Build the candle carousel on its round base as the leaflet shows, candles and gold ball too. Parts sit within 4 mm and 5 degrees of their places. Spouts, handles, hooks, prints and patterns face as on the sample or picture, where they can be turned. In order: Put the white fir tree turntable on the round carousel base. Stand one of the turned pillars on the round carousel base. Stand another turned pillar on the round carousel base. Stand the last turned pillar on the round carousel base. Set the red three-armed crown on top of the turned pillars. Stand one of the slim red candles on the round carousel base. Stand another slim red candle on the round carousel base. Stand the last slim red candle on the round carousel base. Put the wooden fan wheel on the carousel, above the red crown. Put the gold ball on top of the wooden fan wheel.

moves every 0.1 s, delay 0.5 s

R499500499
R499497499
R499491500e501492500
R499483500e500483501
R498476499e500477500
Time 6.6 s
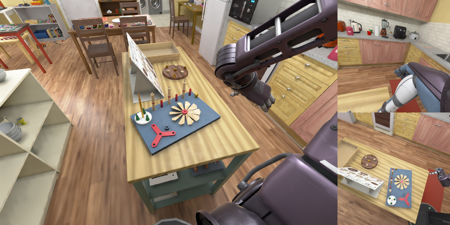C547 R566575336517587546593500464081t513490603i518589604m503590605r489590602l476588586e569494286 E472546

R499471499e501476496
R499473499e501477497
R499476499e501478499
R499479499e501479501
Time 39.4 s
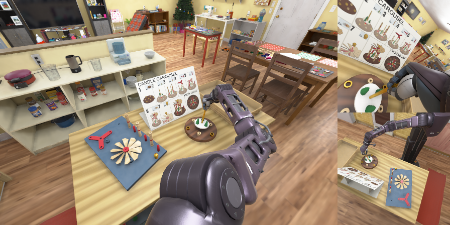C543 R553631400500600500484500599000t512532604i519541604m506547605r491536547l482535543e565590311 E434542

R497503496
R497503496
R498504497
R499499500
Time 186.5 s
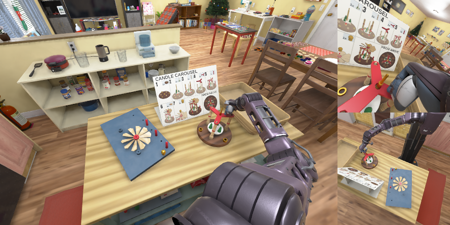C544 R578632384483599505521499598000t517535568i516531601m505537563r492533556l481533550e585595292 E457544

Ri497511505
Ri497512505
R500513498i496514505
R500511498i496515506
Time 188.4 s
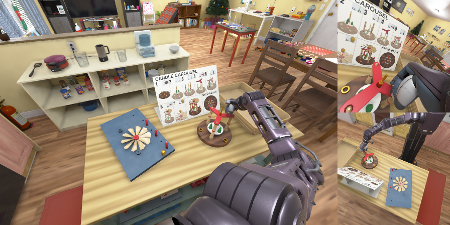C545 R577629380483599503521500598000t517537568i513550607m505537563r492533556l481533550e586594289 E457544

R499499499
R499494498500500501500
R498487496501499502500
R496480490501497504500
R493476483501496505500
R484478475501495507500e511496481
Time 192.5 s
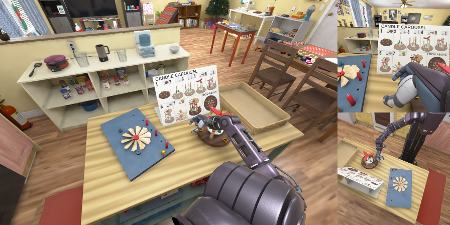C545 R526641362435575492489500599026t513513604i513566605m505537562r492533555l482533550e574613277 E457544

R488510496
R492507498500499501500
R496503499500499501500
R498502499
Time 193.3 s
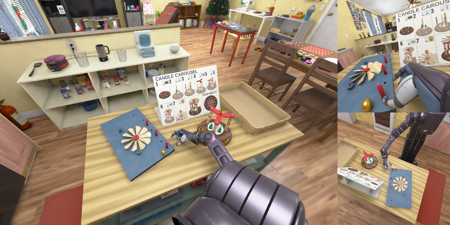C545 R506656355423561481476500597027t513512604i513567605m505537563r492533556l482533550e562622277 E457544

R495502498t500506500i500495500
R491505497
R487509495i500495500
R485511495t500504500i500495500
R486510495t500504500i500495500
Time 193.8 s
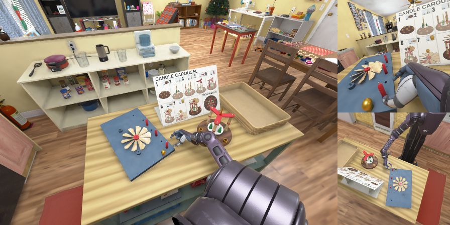C545 R506657355422560481476500597027t513512604i513567605m505537563r492533556l482533550e562622277 E457544

R489508496t500504500i500495500
R493505498t500504500i500495500
R495503499t500504500i500495500
Rt500504500i500495500
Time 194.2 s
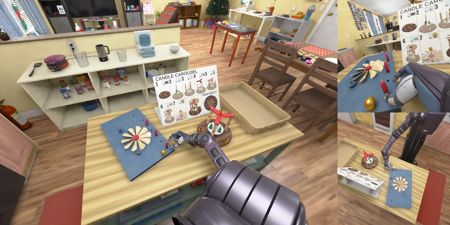C545 R502660353422560481476500597018t513518605i513561605m505537563r492533556l482533550e560623276 E457544

Rt499504500i500495500
Rt499505500i500495500
Rt500505500i501495500
Rt500501499i500498499
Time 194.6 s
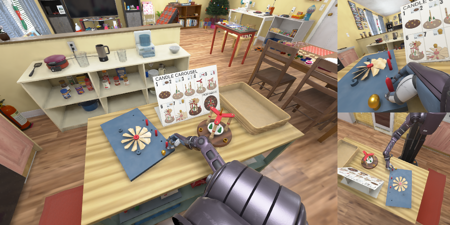C545 R499662352423560481476500597010t513523605i513555605m505537563r492533556l482533550e557624276 E457544

Rt501505498i501493498m500500499r500501499l500500499
Rt501510497i501489496m500500497r500500497l500500498
Rt501513496i502488496l501500498
Ri502489496m500500497r500500497l501500498
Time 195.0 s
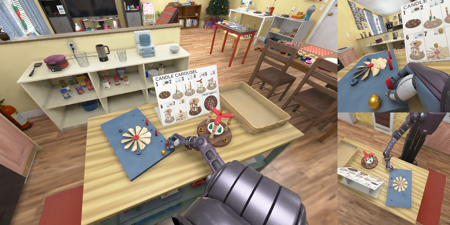C545 R499663352422560481476500597004t512527605i513550606m505537563r492533556l482533550e557625276 E457544

Ri502488496m500500497l501500498
Rt502512496r500500498l500500498
R499499499t502513496i502487495m500500497r500500498l500500498
R499497499r500500498l500500498
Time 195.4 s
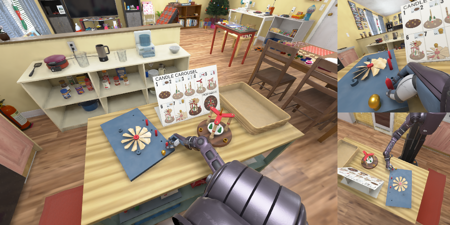C545 R499663352423560481476500597003t512527604i513549605m505537560r492534554l482533548e557625276 E457544

R499495499m500500498r500500498
R499493500m500500498r500500498l500501498
R499492500t502514496m500500498
R499491500500501500500
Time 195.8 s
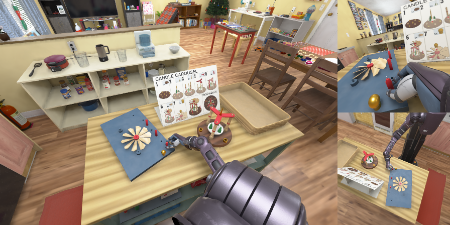C545 R499662352422560481476500597003t512528604i513549605m505537557r492534551l482533546e557624276 E457544

R500491499500502500500m500501498r499501499l500501499
R501490499500505500500
R502490500500508500500
R503488501500511500500
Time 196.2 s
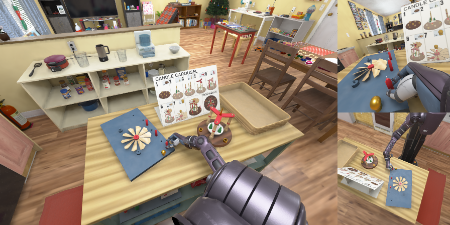C545 R499660352423560481476500597003t512528604i513549605m505537554r492533549l482534544e558624276 E457544

R506487501500514500500r500501499
R510486503500518500500
R512488504500520500500
R512490505500521500500
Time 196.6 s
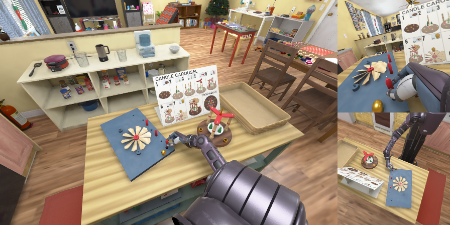C545 R499656353421560486482500598003t512528604i513549605m505538553r491534548l482535543e560624273 E457544

R512492505500521500500
R512493505500521500500e479508484
R512494505500521500500e484505487
R512494506500520499500e484504489
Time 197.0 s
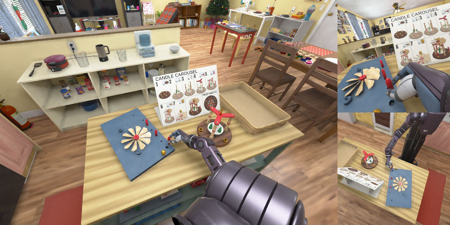C545 R503651355420560504505500600003t512528604i513549605m505538553r492535547l482535543e558626266 E457544

R512495506500520499500e479505491
R511496506500521500500e477506492
R511497505500521500500e476505494
R511496506501521500500e475504497
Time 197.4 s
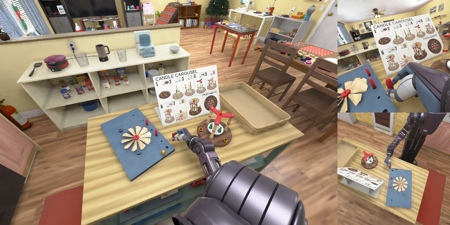C545 R509648358425560527534501594003t512528604i513549605m505538553r492535547l482535543e550629258 E457544

R511496506500521499500e475504499
R511497506500521499500e476503502
R511498506500521499500e478502504
R512498507500521500500e480502507
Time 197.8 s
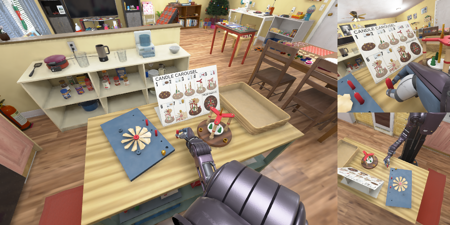C545 R514647361435560546559501581003t512528604i513549605m505538553r492535547l482535543e541631255 E457544

R512497507500521500500e482501510
R512498508500521500500e486501513
R512498508500521499500e490500516
R513498508500521499500e494500519
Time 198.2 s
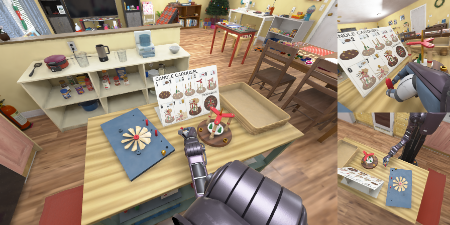C545 R520646364451561563579500561003t512528604i513549605m505538553r492535547l482535543e532633256 E457544

R514498509500521500500e497499522
R515499510500521500500e498498525
R521500513500519500500e498497526
R530502518500515499500e501496527
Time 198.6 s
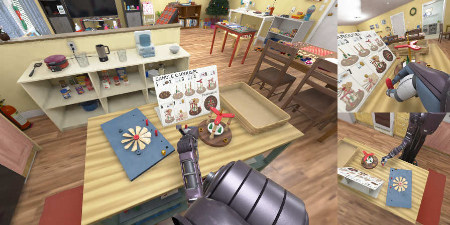C545 R526645367471561574593501536003t512528604i513549605m505538553r492535547l482535543e526633260 E457544

R534505520500509500500e508496524
R534509519500504500500e514496519
R527512514t503513496r500501500e518497514
R518514509e521497509
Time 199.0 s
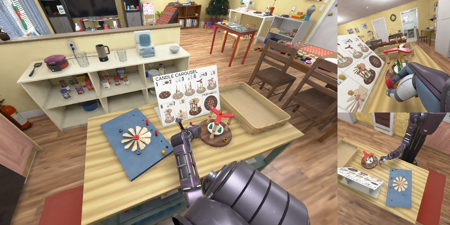C545 R533644372493560579600500508003t512528604i513549605m505538553r492535547l482535543e525632270 E457544

R510513505e520497506
R504510502e515498504
R500506500e510498503
R499504499e509498502
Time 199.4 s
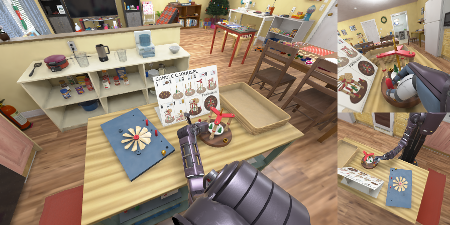C545 R546648379500560580600500500003t513528604i513549605m505538553r492535547l482535543e529631277 E457544

Re507498502
hold
hold
hold
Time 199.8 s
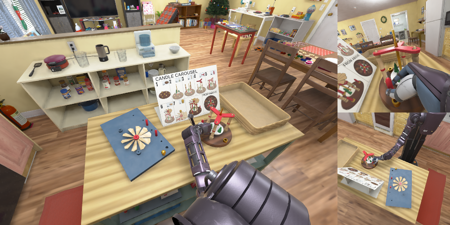C545 R549652381500560580600500500003t513528605i513549605m505538553r492536547l482535543e536630279 E457544

hold
hold
R500499499
hold
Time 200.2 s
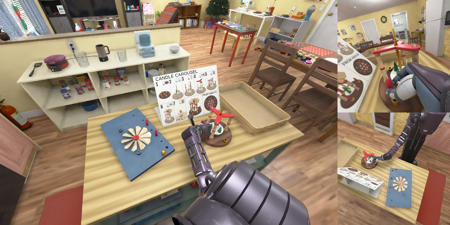C545 R549653381500561580600500500003t513528605i513549605m505538553r492536547l482535543e537629279 E457544

R500499499
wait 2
R500501499
R500503498500500499500
R500504498t501513495
R499505499
R499505499
R499505499
R500504499
R500504500
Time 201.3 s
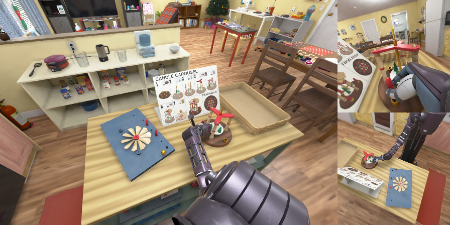C545 R549654381500561580600500500003t513528605i513549605m505538553r492536547l482535543e537630279 E457544

R500506500
R499507500
R499499500
R499497499t498513496
